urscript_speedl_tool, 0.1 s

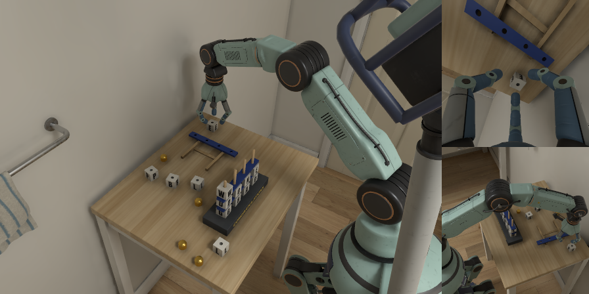R -3 795 1070, 0 100 0, -85 0 52, 50, tips 0 -33 147, 28 16 147, -28 17 147. Base. Camera 880, 2 66 75, 100 -3 0

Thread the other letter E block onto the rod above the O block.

speedl(in_tool([-0.079, 0.054, 0.078, 0.00, 0.00, 0.00]), a=5)
rq_move(165)
set_thumb([0.000, 0.000, 0.000])
set_index([0.000, 0.000, 0.000])
set_middle([0.000, 0.000, 0.000])
set_base([0.000, 0.000, 0.00])
